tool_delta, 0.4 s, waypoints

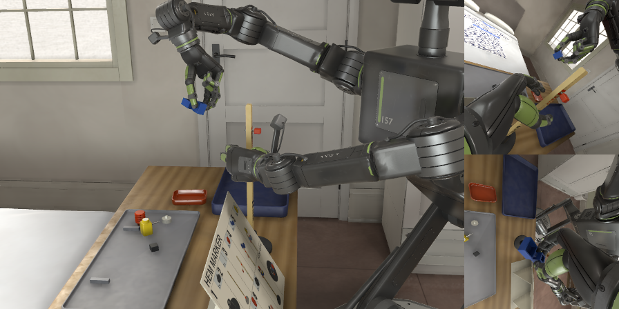R -86 347 1265, -5 86 -51, 73 38 57, 15, tips 15 30 124, 23 61 125, 6 60 125, -10 43 56, -22 42 51. L 28 444 1186, 19 23 95, 98 1 -20, 53, tips 15 -12 124, 24 -80 126, 6 -81 125, -10 -40 66, -22 -39 60. Base. Camera 712, -1 35 94, 100 3 0

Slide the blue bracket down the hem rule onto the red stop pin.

R430506482503502552485t501511497i499495498m499494497r500500500l501500500 L500500500500500500501t500500500i500500500m501500500r500500500l501500500 B500500500
